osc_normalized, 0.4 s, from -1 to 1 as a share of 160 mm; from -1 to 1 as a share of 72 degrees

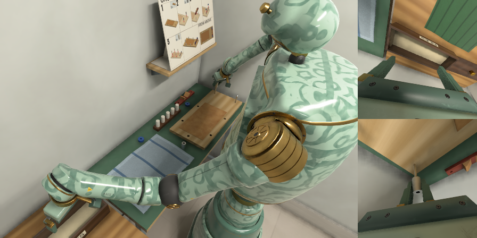R 325 -640 96, 34 -32 -88, 68 73 0, 21. L 530 418 180, 26 -1 -97, 0 100 -1, 110. Base. Camera 125 608 882, 24 -70 -67, -92 -38 6

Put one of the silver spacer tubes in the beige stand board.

[-0.006, 0.001, -0.061, 0.000, 0.000, 0.000, 1.00, 0.000, 0.000, 0.000, 0.000, 0.000, 0.000, -1.00, 0.000, 0.000, 0.000]
